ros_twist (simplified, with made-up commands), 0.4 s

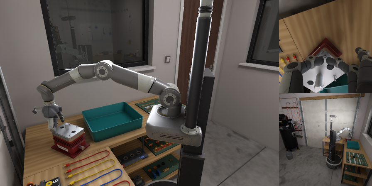R 791 116 155, 0 1 -100, 48 -88 0, 5, tips 0 -16 157, 30 101 173, 0 12 160, -30 100 174. Base. Camera 9 858 753, 24 -90 -35, -97 -25 0

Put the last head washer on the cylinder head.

twist: {linear: {x: 0.001, y: 0.000, z: -0.019}, angular: {x: 0.00, y: 0.00, z: 0.00}}
gripper: {position: 0.005}
thumb: {thumb_x: 0.000, thumb_y: -0.009, thumb_z: 0.004}
index: {index_x: 0.000, index_y: 0.000, index_z: 0.000}
middle: {middle_x: 0.000, middle_y: 0.014, middle_z: 0.006}
ring: {ring_x: 0.000, ring_y: 0.000, ring_z: 0.000}
cmd_vel: {linear: {x: 0.000, y: 0.000}, angular: {z: 0.000}}
